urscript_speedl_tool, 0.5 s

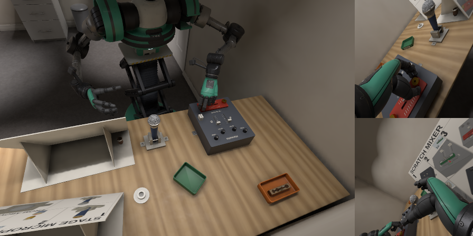R -208 531 554, 99 -16 3, 3 0 -100, 96, tips 15 -12 123, 21 106 124, 4 106 125, -13 107 122, -28 104 102. L 175 642 653, -1 100 0, 18 0 98, 33, tips 15 -23 124, 24 -71 125, 6 -71 125, -10 -40 66, -21 -39 59. Base. Camera 744, 6 76 65, 100 -8 0

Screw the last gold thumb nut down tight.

speedl(in_tool([0.000, 0.000, 0.000, 0.00, 0.00, 0.00]), a=5) # right
rq_move(0) # right
set_thumb([0.000, 0.000, 0.000]) # right
set_index([0.000, 0.000, 0.000]) # right
set_middle([0.000, 0.000, 0.000]) # right
set_ring([0.000, 0.000, 0.000]) # right
set_little([0.000, 0.000, 0.000]) # right
speedl(in_tool([0.002, 0.000, 0.001, 0.00, 0.01, -1.99]), a=5) # left
rq_move(186) # left
set_thumb([0.000, -0.008, 0.000]) # left
set_index([-0.002, 0.008, 0.000]) # left
set_middle([0.002, 0.008, 0.000]) # left
set_ring([0.000, 0.000, 0.000]) # left
set_little([0.000, 0.000, 0.000]) # left
set_base([0.000, 0.000, 0.000])
